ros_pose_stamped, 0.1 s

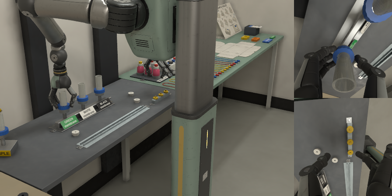R 314 -384 139, -2 0 -100, -100 0 2, 66, tips 0 -43 145, 23 103 129, 0 41 146, -23 102 129. L 501 138 111, 0 0 -100, -89 -45 0, 56, tips 0 40 145, 23 -25 147, 0 -34 147, -23 -25 146. Base. Camera -738 1305 806, 51 -77 -38, -84 -55 -1
right_pose: {position: {x: 0.3139, y: -0.3836, z: 0.1390}, orientation: {x: 0.707, y: -0.707, z: -0.009, w: 0.006}}
right_gripper: {position: 0.0659}
right_thumb: {thumb_x: 0.0000, thumb_y: -0.0428, thumb_z: 0.1450}
right_index: {index_x: 0.0230, index_y: 0.1030, index_z: 0.1287}
right_middle: {middle_x: 0.0000, middle_y: 0.0408, middle_z: 0.1461}
right_ring: {ring_x: -0.0230, ring_y: 0.1023, ring_z: 0.1291}
left_pose: {position: {x: 0.5010, y: 0.1380, z: 0.1106}, orientation: {x: -0.852, y: 0.523, z: -0.001, w: 0.001}}
left_gripper: {position: 0.0560}
left_thumb: {thumb_x: 0.0000, thumb_y: 0.0396, thumb_z: 0.1452}
left_index: {index_x: 0.0230, index_y: -0.0252, index_z: 0.1465}
left_middle: {middle_x: 0.0000, middle_y: -0.0341, middle_z: 0.1470}
left_ring: {ring_x: -0.0230, ring_y: -0.0254, ring_z: 0.1460}
base: {forward: 0.0000, left: 0.0000, turn_left: 0.000}

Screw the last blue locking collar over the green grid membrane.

right_pose: {position: {x: 0.3138, y: -0.3837, z: 0.1390}, orientation: {x: 0.707, y: -0.707, z: -0.008, w: 0.006}}
right_gripper: {position: 0.0657}
right_thumb: {thumb_x: 0.0000, thumb_y: -0.0422, thumb_z: 0.1449}
right_index: {index_x: 0.0230, index_y: 0.1032, index_z: 0.1284}
right_middle: {middle_x: 0.0000, middle_y: 0.0411, middle_z: 0.1461}
right_ring: {ring_x: -0.0230, ring_y: 0.1023, ring_z: 0.1290}
left_pose: {position: {x: 0.4992, y: 0.1387, z: 0.1110}, orientation: {x: -0.857, y: 0.516, z: 0.000, w: 0.001}}
left_gripper: {position: 0.0689}
left_thumb: {thumb_x: 0.0000, thumb_y: 0.0476, thumb_z: 0.1442}
left_index: {index_x: 0.0230, index_y: -0.0382, index_z: 0.1455}
left_middle: {middle_x: 0.0000, middle_y: -0.0421, middle_z: 0.1460}
left_ring: {ring_x: -0.0230, ring_y: -0.0384, ring_z: 0.1460}
base: {forward: 0.0001, left: -0.0001, turn_left: 0.000}
